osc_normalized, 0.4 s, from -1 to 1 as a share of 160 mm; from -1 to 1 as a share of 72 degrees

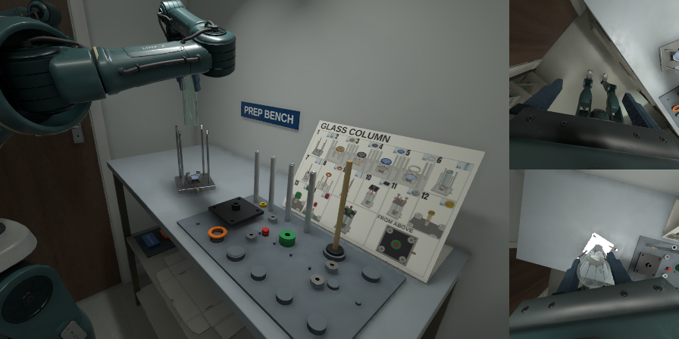R 519 -247 353, 28 -4 -96, -14 -99 0, 48. L 393 137 338, 0 0 -100, 0 -100 0, 110. Base. Camera -299 -676 412, 91 22 -36, 25 -97 3

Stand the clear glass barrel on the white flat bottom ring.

[-0.001, 0.001, -0.170, 0.000, 0.000, 0.000, 0.21, 0.000, 0.000, 0.000, 0.000, 0.000, 0.000, -1.00, 0.000, 0.000, 0.000]
